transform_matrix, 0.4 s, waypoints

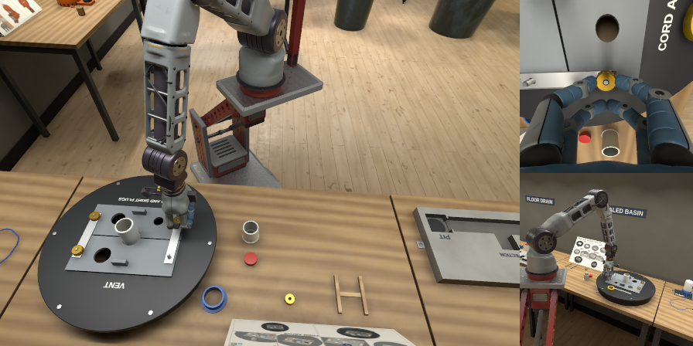R 469 -438 91, 0 0 -100, -82 57 0, 22, tips 18 -19 146, 18 19 147, -18 6 142, -18 -7 142. Base. Camera 968 -509 836, -55 36 -75, 52 85 3
matrix: -0.571 -0.821 0.000 0.469 -0.821 0.571 0.002 -0.438 -0.002 0.001 -1.000 0.091; gripper: 0.022; thumb: 0.018 -0.019 0.146; index: 0.018 0.019 0.147; middle: -0.018 0.006 0.142; ring: -0.018 -0.007 0.142
base: 0.000 0.000 0.000

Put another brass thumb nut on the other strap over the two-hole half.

matrix: -0.680 -0.733 0.000 0.471 -0.733 0.680 0.002 -0.439 -0.002 0.001 -1.000 0.092; gripper: 0.027; thumb: 0.018 -0.023 0.147; index: 0.018 0.023 0.147; middle: -0.018 0.009 0.143; ring: -0.018 -0.010 0.142
